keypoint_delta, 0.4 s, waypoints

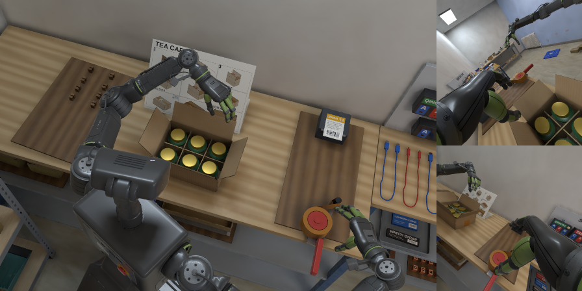R 451 1266 492, -33 86 38, 5 -38 92, 96, tips 15 -12 123, 21 106 124, 4 106 125, -12 107 122, -28 105 102. L 98 1291 910, 27 91 -32, -72 41 57, 62, tips 15 -8 125, 24 -85 126, 7 -86 126, -10 -40 66, -22 -39 59. Base. Camera 1582, 6 85 52, 100 -7 0

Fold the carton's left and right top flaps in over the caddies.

R501500500501501499501502500t500500500i500500500m500501500r500500500l500500500 L501500500497502502503498497t500501500i500500500m500500500r500500500l500500500 B492507530
